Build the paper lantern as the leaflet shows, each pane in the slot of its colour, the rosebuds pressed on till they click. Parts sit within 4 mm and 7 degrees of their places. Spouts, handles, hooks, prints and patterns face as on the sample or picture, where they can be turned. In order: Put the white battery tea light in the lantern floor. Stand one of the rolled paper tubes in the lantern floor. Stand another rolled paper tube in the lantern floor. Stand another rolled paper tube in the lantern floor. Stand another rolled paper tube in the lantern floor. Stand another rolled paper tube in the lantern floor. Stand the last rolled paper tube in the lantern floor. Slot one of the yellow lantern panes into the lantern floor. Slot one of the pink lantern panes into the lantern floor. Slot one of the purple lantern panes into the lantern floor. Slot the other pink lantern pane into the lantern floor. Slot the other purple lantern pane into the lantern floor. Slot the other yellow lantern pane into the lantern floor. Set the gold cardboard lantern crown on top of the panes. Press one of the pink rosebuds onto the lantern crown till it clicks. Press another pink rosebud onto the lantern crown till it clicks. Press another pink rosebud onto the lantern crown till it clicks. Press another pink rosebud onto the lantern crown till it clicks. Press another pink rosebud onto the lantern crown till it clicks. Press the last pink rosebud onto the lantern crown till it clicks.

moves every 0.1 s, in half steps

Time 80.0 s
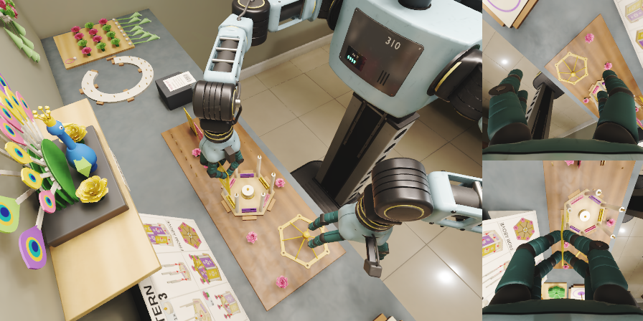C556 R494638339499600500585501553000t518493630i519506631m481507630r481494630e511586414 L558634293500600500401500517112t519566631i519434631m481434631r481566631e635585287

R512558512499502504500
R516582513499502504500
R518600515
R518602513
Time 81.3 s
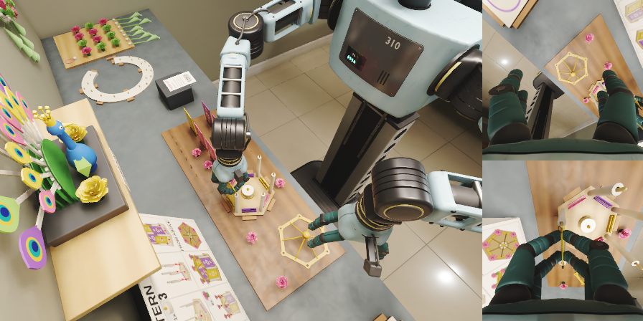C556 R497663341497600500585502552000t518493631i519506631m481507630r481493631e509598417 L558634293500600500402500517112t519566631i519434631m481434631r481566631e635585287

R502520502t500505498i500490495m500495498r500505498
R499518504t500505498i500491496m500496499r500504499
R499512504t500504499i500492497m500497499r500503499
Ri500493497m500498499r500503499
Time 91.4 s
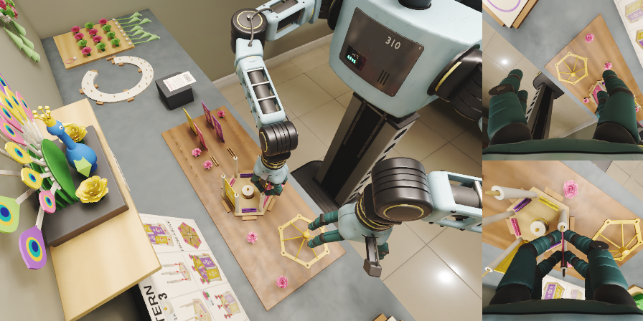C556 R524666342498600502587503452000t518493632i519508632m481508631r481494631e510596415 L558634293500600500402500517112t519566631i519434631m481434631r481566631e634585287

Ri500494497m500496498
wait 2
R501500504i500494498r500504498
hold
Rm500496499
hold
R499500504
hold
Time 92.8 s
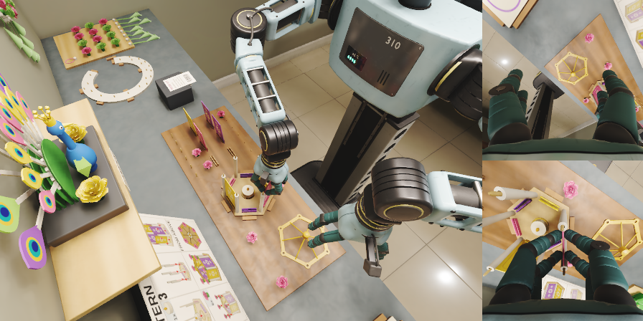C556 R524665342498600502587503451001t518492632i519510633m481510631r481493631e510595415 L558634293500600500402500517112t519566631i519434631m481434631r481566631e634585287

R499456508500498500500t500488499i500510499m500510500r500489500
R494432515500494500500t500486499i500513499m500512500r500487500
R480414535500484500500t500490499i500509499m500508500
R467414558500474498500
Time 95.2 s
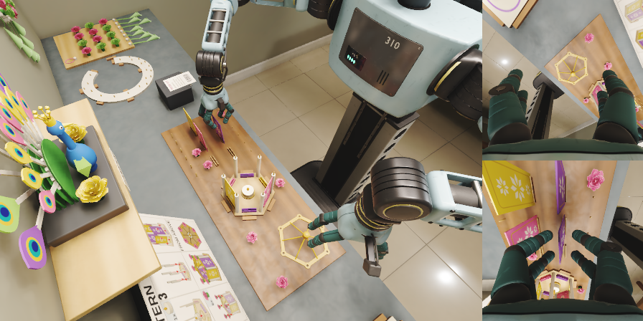C556 R484668407500600500585500553026t518478631i519522632m481521631r481479631e502594479 L558634293500600500402500517112t519566631i519434631m481434631r481566631e634585287

hold
R502500502
hold
Rt500505500i500494500m500495500r500506500
R502502500
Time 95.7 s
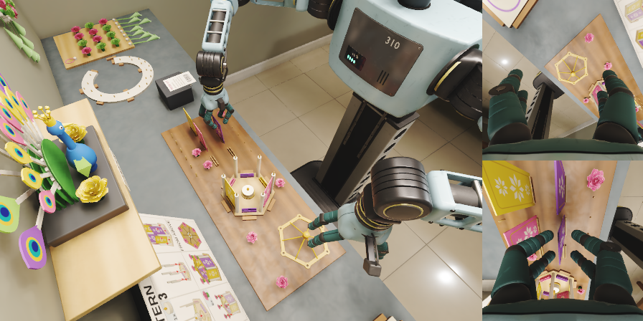C556 R484668407500600500585500553022t518481631i519519632m481519631r481482631e502594480 L558634293500600500402500517112t519566631i519434631m481434631r481566631e634585287

R502504498t500505500i500494500m500495500r500506500
R502504498t500505500i500494500m500495500r500506500
Rt500505500i500494500m500495500r500506500
Rt500505500i500494500m500495500r500506500
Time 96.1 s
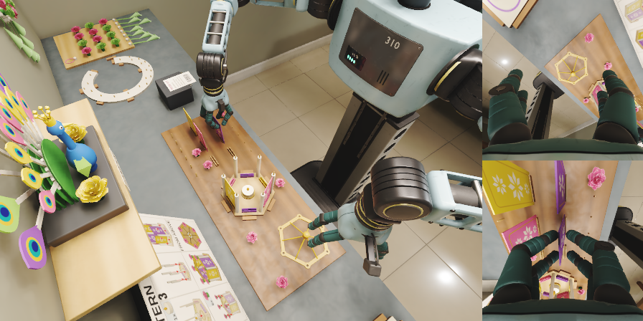C556 R484669407500600500585500553008t518487631i519512632m481513631r481489631e502594479 L558634293500600500402500517112t519566631i519434631m481434631r481566631e634585287

Rt500505500i500494500m500495500r500506500
Rt500505500i500494500m500495500r500506500
Rt500505500i500494500m500495500r500505500
Rt500505500i500498499m500495500r500501499
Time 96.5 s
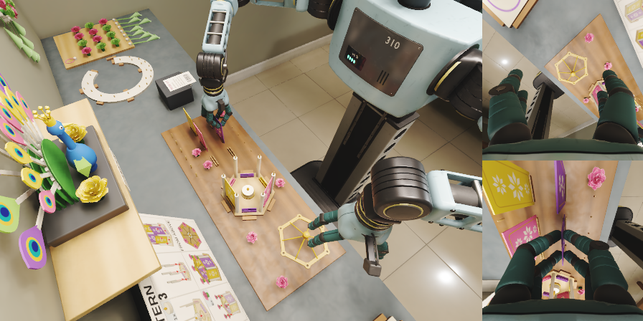C556 R484669407500600500585500553000t518492632i519508632m481509632r481493632e502594479 L558634293500600500402500517112t519566631i519434631m481434631r481566631e634585287

Rt500502499i500494498m500496499r500505498
Rt500506497i500488494m500491495r500512494
Rt500509495i500482491m500485492r500517491
Rt500510495i500482491m500485492r500518491
Rr500517491
hold
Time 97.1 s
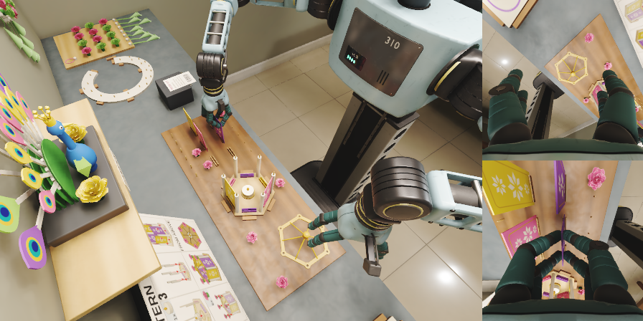C556 R484669407500600500585500553000t518494631i519506632m481507631r481494631e502594479 L558634293500600500402500517112t519566631i519434631m481434631r481566631e634585287

R502498500
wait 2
R502484500
R502468500
R503438496500498500500
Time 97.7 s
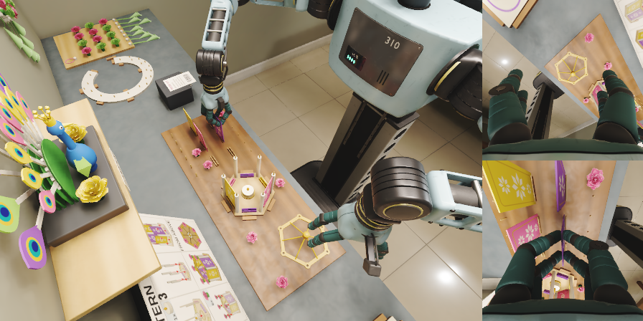C556 R484665407500600500585500553000t518494631i519506632m481507631r481494631e502593479 L558634293500600500402500517112t519566631i519434631m481434631r481566631e634585287

R506412489500496500500
R513396470500488502500
R520394448500480500500e488460462
R527404427502470500500
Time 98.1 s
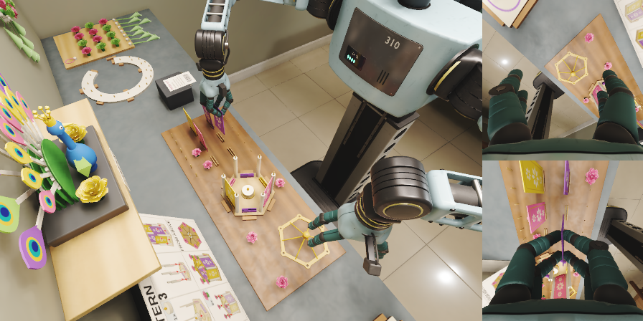C556 R487648400500600500580500560000t518493631i519506632m481507631r481494631e501588477 L558634294500600500402500517112t519566631i519434631m481434631r481566631e634585287

R532416410502464500500
R538432397500460500500
R541446391500458500500
R541456387498456500500
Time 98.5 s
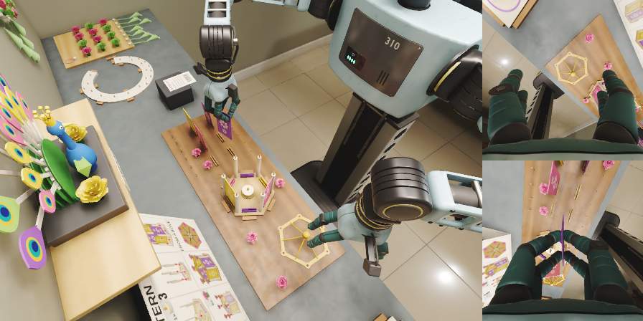C556 R493637382500600501563500577000t518493631i519506632m481507631r481494631e498583461 L558634293500600500402500517112t519566631i519434631m481434631r481566631e634585287

R541460387498456500500
R541462387498456500500
R541464387498456500500
R541464387498454502500
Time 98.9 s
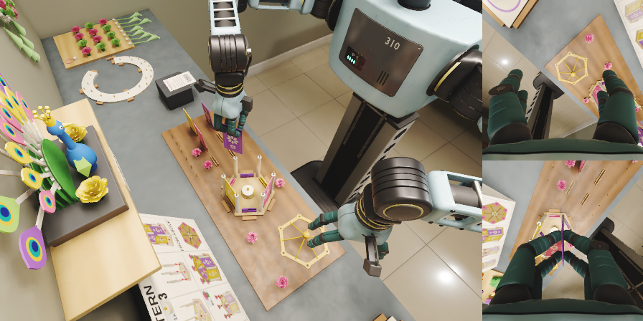C556 R500630362500600501540499592000t518493631i519506632m481507631r481494631e500580441 L558634293500600500402500517112t519566631i519434631m481434631r481566631e634585287

R541464387498454502500
R539468389498456502500
R539478391498458502500
R536494396498460502500
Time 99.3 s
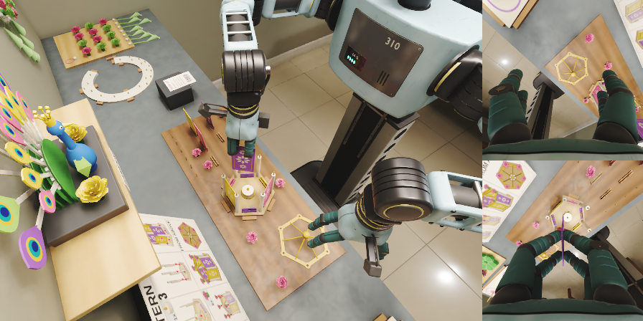C556 R507625342500600501515499599000t518493631i519506632m481507631r481494631e508578421 L558634293500600500402500517112t519566631i519434631m481434631r481566631e634585287

R533512406498462502500
R525536427498470502500
R518554450498478502500
R508558475
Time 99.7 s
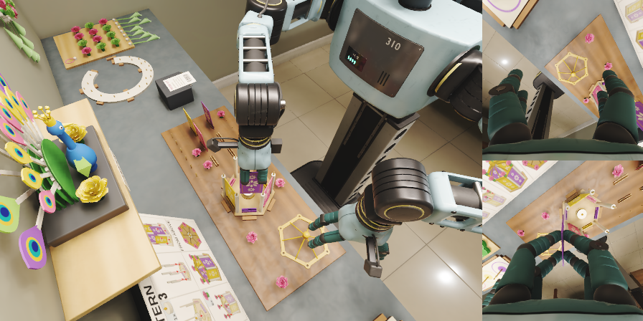C556 R512631329500600501497499600000t518493631i519506632m481507631r481494631e519581406 L558634293500600500402500517112t519566631i519434631m481434631r481566631e634585287

R501550492
R500530502
Ri500483491m500485492r500516492
hold
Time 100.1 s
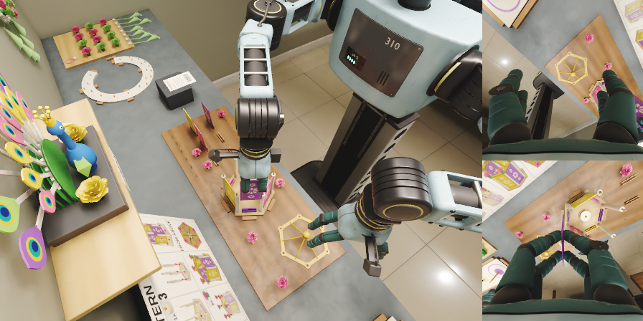C556 R512637328499600500496500600000t518493631i519506632m481507631r481494631e519584405 L558634293500600500402500517112t519566631i519434631m481434631r481566631e634585287

hold
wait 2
R499498506
R499498508
hold
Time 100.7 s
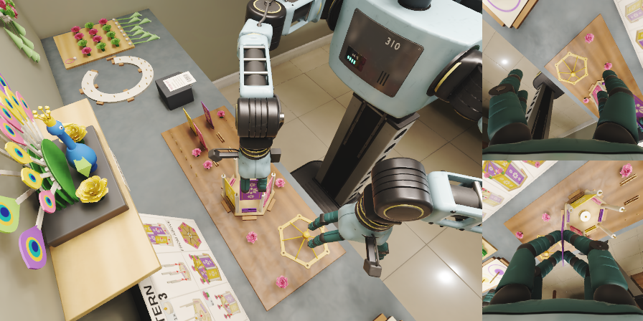C556 R511637329499600500496500600000t518493631i519506632m481507631r481494631e519584405 L558634293500600500402500517112t519566631i519434631m481434631r481566631e634585287

hold
hold
R501512508498500500500
R500530512496502499500
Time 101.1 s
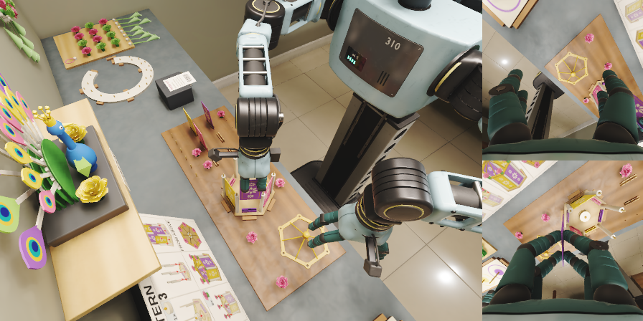C556 R511638329499600500496500600000t518493631i519506632m481507631r481494631e518584406 L558634293500600500402500517112t519566631i519434631m481434631r481566631e634585287

R499558520
R500582524496502497500
R500598526
R500602524
